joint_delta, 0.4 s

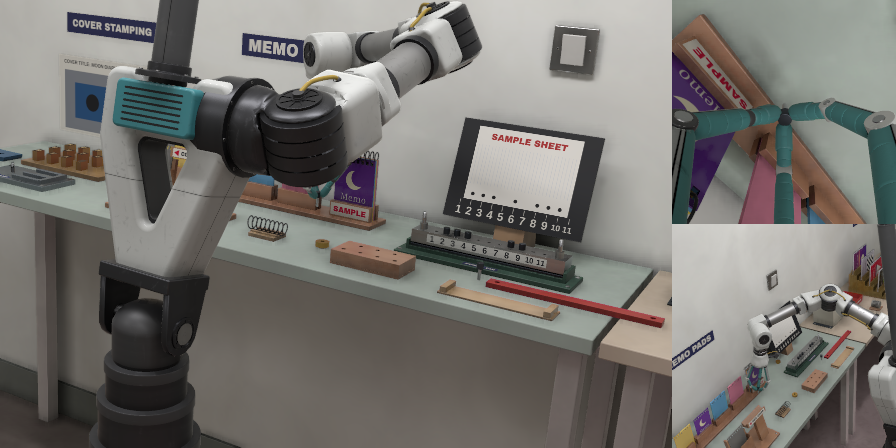R joints 120 7 -113 72 -69 70 121, 641 115 67, 14 8 -99, -46 89 0, 7, tips 0 -9 198, 9 6 198, -8 5 198. Torso joints 214. Base. Camera -949 -852 530, 83 48 -27, 52 -85 7

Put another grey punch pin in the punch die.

R549663491670484509500497t500513495i482489492m518490492 B500500500
